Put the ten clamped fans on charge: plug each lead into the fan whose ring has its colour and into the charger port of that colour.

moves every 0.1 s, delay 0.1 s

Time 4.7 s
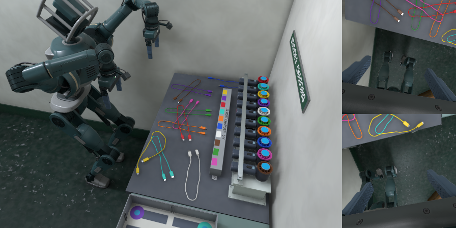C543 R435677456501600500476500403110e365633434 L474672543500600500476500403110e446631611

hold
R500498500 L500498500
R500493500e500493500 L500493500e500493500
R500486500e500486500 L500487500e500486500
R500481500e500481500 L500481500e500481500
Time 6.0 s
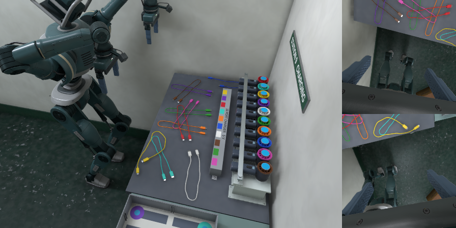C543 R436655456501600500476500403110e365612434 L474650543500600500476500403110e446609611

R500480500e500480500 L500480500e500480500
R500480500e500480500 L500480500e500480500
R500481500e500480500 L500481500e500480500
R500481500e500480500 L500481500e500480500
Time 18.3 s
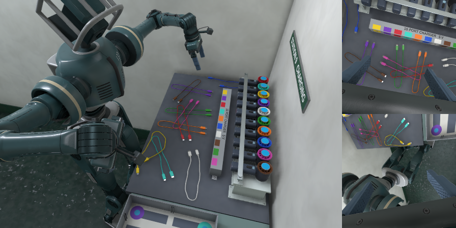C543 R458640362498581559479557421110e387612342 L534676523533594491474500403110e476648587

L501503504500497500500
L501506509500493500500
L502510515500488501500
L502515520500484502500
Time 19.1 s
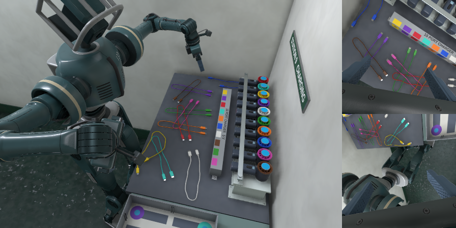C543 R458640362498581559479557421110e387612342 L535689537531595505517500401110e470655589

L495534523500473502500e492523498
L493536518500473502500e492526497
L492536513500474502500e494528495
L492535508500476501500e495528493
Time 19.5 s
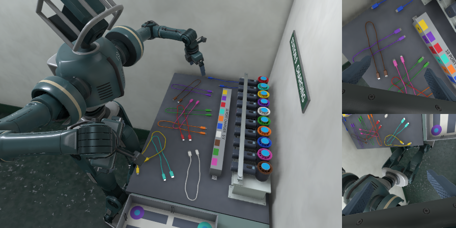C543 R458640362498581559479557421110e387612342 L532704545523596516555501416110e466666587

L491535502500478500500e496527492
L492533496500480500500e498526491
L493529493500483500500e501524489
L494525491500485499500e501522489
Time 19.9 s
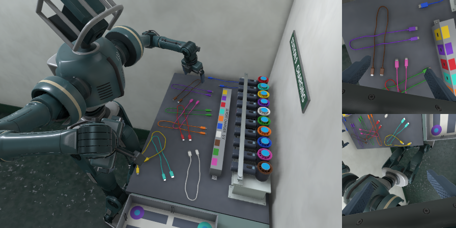C543 R458640362498581559479557421110e387612342 L528718544517596523577501436110e466678583

L495521489500488499500e502519490
L496516489500491499500e502515491
L497512491500494499500
L498508494500496499500
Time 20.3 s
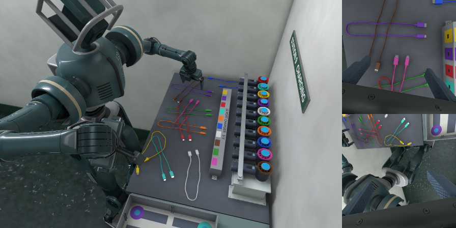C543 R458640362498581559479557421110e387612342 L527726540515595526586500449110e467684579

hold
L500501499
hold
L500500500
hold
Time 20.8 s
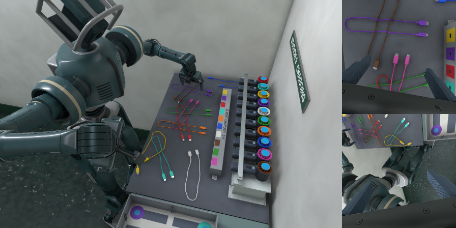C543 R458640362498581559479557421110e387612342 L526727539515595526587500450110e467685579

L500504500500500500460
L499514499500500500460e501494503
L498527499500500501460e500494504
L498539499499500501460e496504499
L499541499499500500460
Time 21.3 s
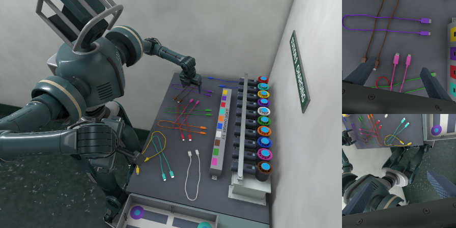C543 R458640362498581559479557421110e387612342 L526735539514595526587501450082e466685579

L499531499500500500460
L499517499500500500460
L499506500499500500465
L500501500
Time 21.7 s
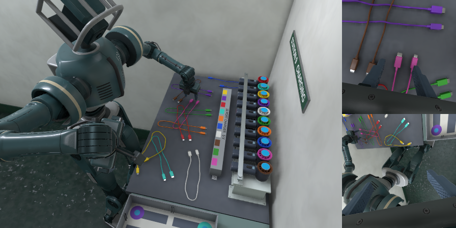C543 R458640362498581559479557421110e387612342 L525746539514596526587501450051e465688577

L500500500500500500500
hold
hold
L500506500
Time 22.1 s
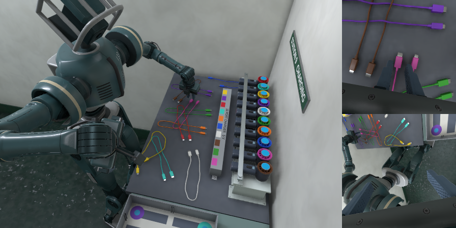C543 R458640362498581559479557421110e387612342 L525747539514596525587500450025e464688577

L500513500500499500500
L500516500
L500515500
L500511500
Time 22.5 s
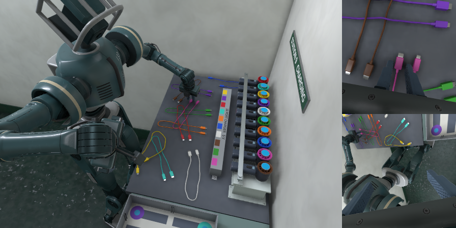C543 R458640362498581559479557421110e387612342 L525752539514596525587500451025e463691576

L500507500500500500475
hold
L501501500
hold
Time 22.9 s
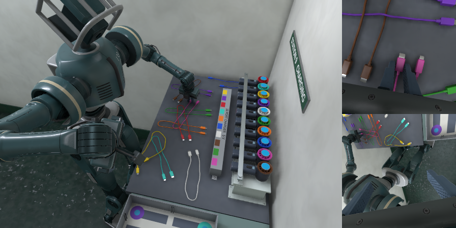C543 R457640362498581559479557421110e387612342 L525754539514596525587501451015e463691575

hold
hold
L499495496
L497486490
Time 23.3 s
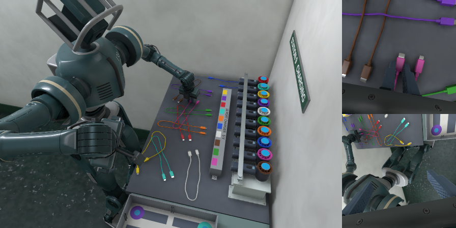C543 R458640362498581559479557421110e387612342 L525754538514596525587500451014e463691575

L495470482500502500500
L495456476500505500500e514493500
L496447472500510500500e523486501
L497443470500513500500e535474504
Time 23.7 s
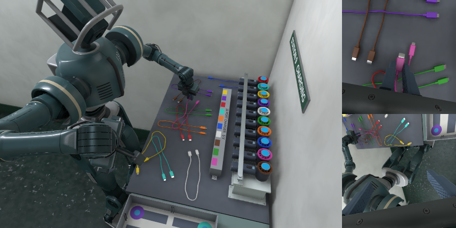C543 R458640362498581559479557421110e387612342 L523736528517596524583500444014e469688575

L498442470500514500500e542465503
L498443472501514500500e541466498
L499450476501513500500e533480491
L499459480500511501500e526490488
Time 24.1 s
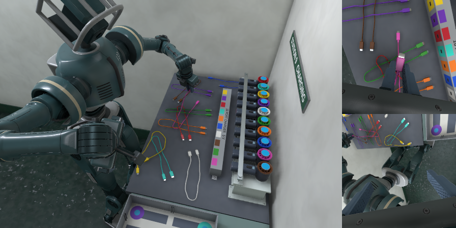C543 R458640362498581559479557421110e387612342 L522712516522595521569500428014e486676574

L500463481500510501500e527482489
L500463482500509500500e527469493
L500463485500509500500e523464495
L500463486500509500500e520465494
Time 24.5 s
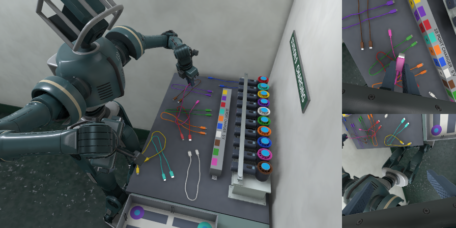C543 R458640362498581559479557421110e387612342 L522698510524595519560500420014e494669571

L501462486499509500500e517465493
L502460487499510499500e513464494
L502457487500510499500e513463492
Re499501500 L502454488500510499500e510462492
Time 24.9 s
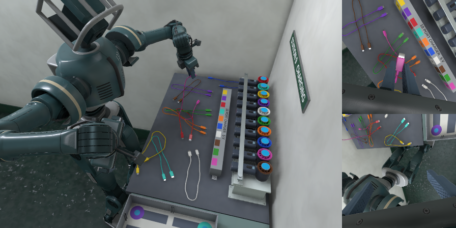C543 R458640362498581559479557421110e387612342 L522679503527595514546500411014e503650567

L502448488500512498500e506460494
L503443489499514497500e502459494
L504437492499514493500e497459496
L504433494499515487500e493462498
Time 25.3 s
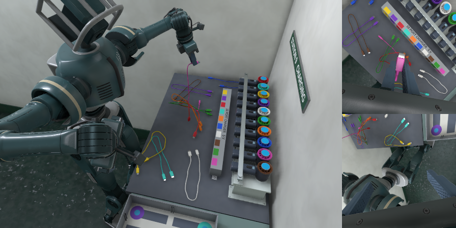C543 R458640362498581559479557421110e387612342 L524655499535594508528498404014e504632564

L504431496498515482500e489467501
L504431498498515480500e485470505
L504431499499515478500e481471507
L504431499500515477500e480473506
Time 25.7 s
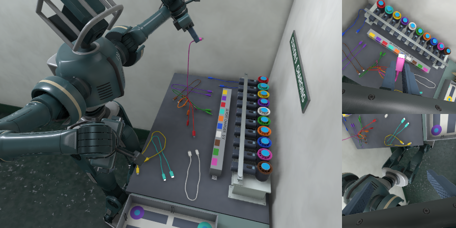C543 R458640362498581559479557421110e387612342 L525625498560580494503491400014e498618566

L504431498501514477500e485479503
L504432499502513477500e490484499
L505433502504511479500e493486498
L507436508505508481500
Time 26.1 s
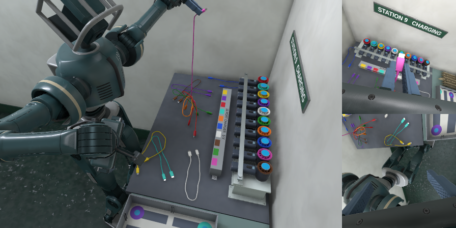C543 R458640362498581559479557421110e387612342 L527595497580557482481496402014e493610566

L512462523507504488500
L518494539509500496500
L520525545509497504500
L517545543508497510500
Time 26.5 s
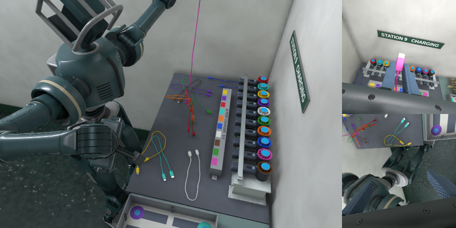C543 R458640362498581559479557421110e387612342 L534590511584552487479509403014e491615571

L514554539507498514500
L512556536506498516500
L512559532504499518500
L511562525502499520500
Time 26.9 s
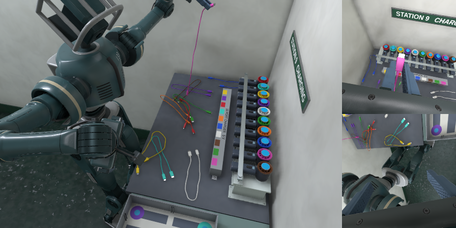C543 R458640362498581559479557421110e387612342 L540614527570571494478513403014e487631579

L509564512500499520500
L506565499498500520500
L502562482497500518500
L499557469498500516500
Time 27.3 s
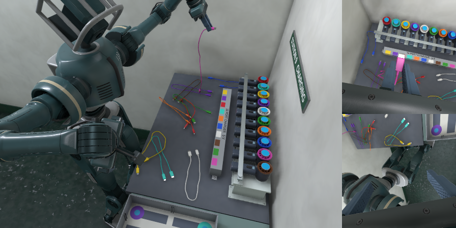C543 R458640362498581559479557421110e387612342 L543642527547588493476505403014e485638582

L497551458499500512500
L496547452499500508500e516490488
L494544450499501505500e519489485
L493542449499501503500
